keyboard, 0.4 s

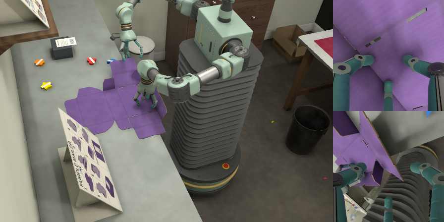R -123 1297 1674, 18 87 -47, 65 25 72, 94, tips 0 -55 147, 47 27 147, -48 28 147. L -26 1392 1409, 1 100 1, -93 1 -37, 64, tips 0 40 147, 35 -20 147, -35 -20 147. Base. Camera 2269, 4 72 70, 100 -6 0

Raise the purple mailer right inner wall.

R> a7 r14 w4 i15 e10 j3 x29 thumb 0 11 0 index -11 -7 0 middle 11 -6 0 L> a17 r38 s31 e4 j2 z45 thumb 0 18 -1 index 15 -8 -1 middle -16 -9 -1
